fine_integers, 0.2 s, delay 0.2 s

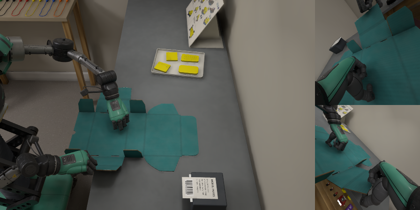R 525 -220 88, 27 14 -95, 86 41 30, 9, tips 16 15 107, 20 35 72, 6 44 74, -10 40 66, -21 39 59. L 580 25 0, 3 -4 -100, -41 91 -5, 8, tips 15 -16 107, 20 -35 72, 6 -44 74, -10 -40 66, -22 -39 60. Base. Camera 786 -731 973, -3 68 -73, 100 3 -1
52542,-21998,8764,15839,24996,3968,911,1593,1515,10724,1993,3475,7234,582,4378,7426,-979,4019,6618,-2085,3907,5947,57994,2525,21,-6636,30517,-717,800,1533,-1643,10661,1996,-3495,7219,604,-4390,7393,-970,-4035,6594,-2150,-3933,5976,0,0,0

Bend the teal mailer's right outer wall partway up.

52946,-14265,14187,16544,23919,4426,885,1622,1540,10738,2042,3505,7174,584,4406,7385,-985,4022,6687,-2055,3909,5952,58023,2420,-913,-6621,30572,-817,899,1604,-1518,10760,2020,-3507,7259,683,-4388,7453,-1056,-4038,6604,-2135,-3941,5977,9,-1,-2
